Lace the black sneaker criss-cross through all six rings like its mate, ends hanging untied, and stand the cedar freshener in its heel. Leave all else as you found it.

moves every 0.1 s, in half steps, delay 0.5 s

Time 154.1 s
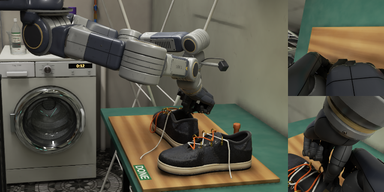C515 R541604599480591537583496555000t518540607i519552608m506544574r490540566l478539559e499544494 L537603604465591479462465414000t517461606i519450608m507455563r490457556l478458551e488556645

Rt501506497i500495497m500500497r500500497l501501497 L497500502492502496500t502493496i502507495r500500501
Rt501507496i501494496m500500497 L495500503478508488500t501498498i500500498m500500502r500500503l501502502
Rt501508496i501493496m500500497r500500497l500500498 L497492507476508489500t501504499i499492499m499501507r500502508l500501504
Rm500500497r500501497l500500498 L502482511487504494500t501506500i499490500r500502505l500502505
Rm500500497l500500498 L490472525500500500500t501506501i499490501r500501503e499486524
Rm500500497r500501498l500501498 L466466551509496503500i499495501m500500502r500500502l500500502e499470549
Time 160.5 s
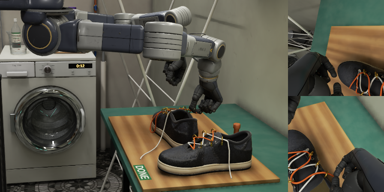C515 R546603596459591490563536568000t517539607i519551608m507544568r490541560l479540554e511535516 L525588623467592477461465415005t518467606i518439608m506457574r490459566l478461560e483543672

R563472473500498478500r500501499
R567468475500500478500m500501499
R566472476498500479500
R564472474497498481500
R566472473497498481500
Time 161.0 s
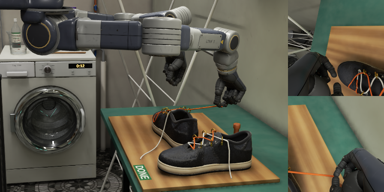C515 R566596588480598491567520571000t517539607i519551608m507544564r490542557l478541551e510532514 L525588623467591477461465415005t518467606i518439608m506457574r490459566l478461560e483544672

R550478481497500485500e505496518
R522490493
R503496498501500497500
hold
hold
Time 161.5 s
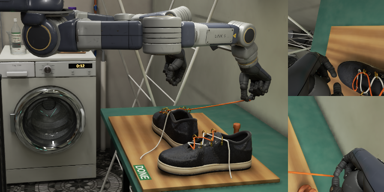C515 R587588580499599489569508571000t517539607i519551608m507545563r490543556l478542551e511531516 L525588623467592477461465415005t518467606i518439608m506457574r490459566l478461560e483543672

hold
R491526515498498497500
R485554529496496493500
R485564536496496493500
R485562536497496495500e507526524
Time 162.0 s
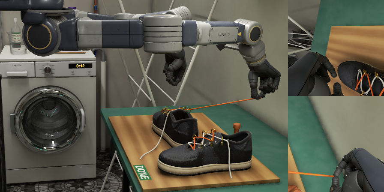C515 R590587579502599489570506572000t517539607i519551608m507545563r490543556l478542551e511531517 L525588623467592477461465415005t518467606i518439608m506457574r490459566l478461560e483543672

R485562536495496496500e505522530
R487560535495494496500
R485562532499492496500
R484564527503492493500
R483566525506490491500
